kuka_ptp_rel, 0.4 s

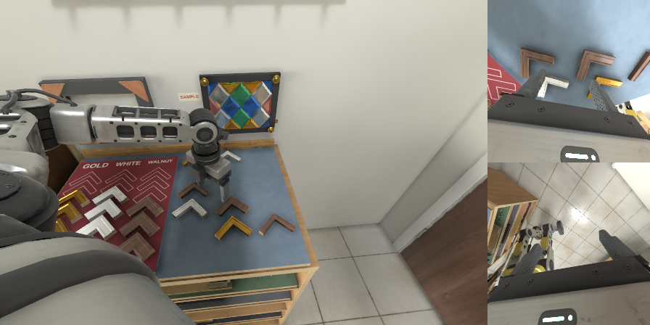R joints 29 110 -7 125 -62 98 -150, 273 -374 360, 0 0 -100, 0 -100 0, 110. L joints 54 73 -73 112 74 -78 36, 369 340 88, 0 0 -100, -5 -100 0, 84. Torso joints 427. Base. Head 35 43. Camera 108 48 545, 60 42 -68, 57 -82 0

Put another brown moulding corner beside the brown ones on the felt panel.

R: PTP_REL {A1 0.00, A2 0.04, A3 0.11, A4 0.03, A5 0.08, A6 0.05, A7 0.05}
L: PTP_REL {A1 2.33, A2 -11.49, A3 -3.09, A4 -5.73, A5 -3.41, A6 -1.51, A7 5.47}
